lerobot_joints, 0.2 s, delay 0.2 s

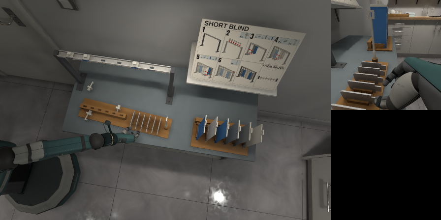R joints -26 55 64 9 55, 768 385 76, 15 62 -77, 97 -26 -3, 16, tips 14 25 124, 15 69 126, 7 44 74. Torso joints 474. Base. Camera 965 182 1316, -3 27 -96, 99 17 1
{"j1.pos": -26.0, "j2.pos": 54.9, "j3.pos": 64.5, "j4.pos": 9.5, "j5.pos": 55.4, "grip.pos": 17, "thumb_x.pos": 14.5, "thumb_y.pos": 25.3, "thumb_z.pos": 124.1, "index_x.pos": 14.8, "index_y.pos": 69.1, "index_z.pos": 125.8, "middle_x.pos": 6.6, "middle_y.pos": 43.8, "middle_z.pos": 73.8, "t1.pos": 474.4, "forward.pos": 0.0, "left.pos": 0.0, "turn_left.pos": 0.0}

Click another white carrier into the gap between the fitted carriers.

{"j1.pos": -26.0, "j2.pos": 54.7, "j3.pos": 64.7, "j4.pos": 9.3, "j5.pos": 55.4, "grip.pos": 17, "thumb_x.pos": 14.6, "thumb_y.pos": 25.0, "thumb_z.pos": 124.2, "index_x.pos": 14.6, "index_y.pos": 69.3, "index_z.pos": 125.8, "middle_x.pos": 6.6, "middle_y.pos": 43.7, "middle_z.pos": 73.3, "t1.pos": 474.4, "forward.pos": -75.4, "left.pos": -0.8, "turn_left.pos": 1.3}
